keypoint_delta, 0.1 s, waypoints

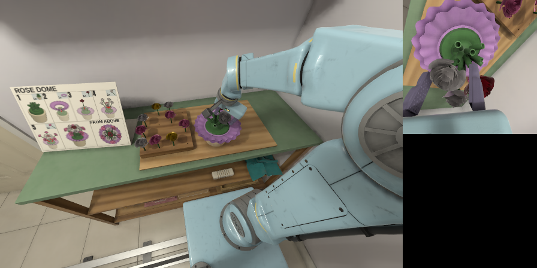R 63 364 406, -21 94 26, -83 -31 47, 60. Camera 1369, 0 77 64, 100 0 0

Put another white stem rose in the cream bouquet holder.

R463453483500500498500500498
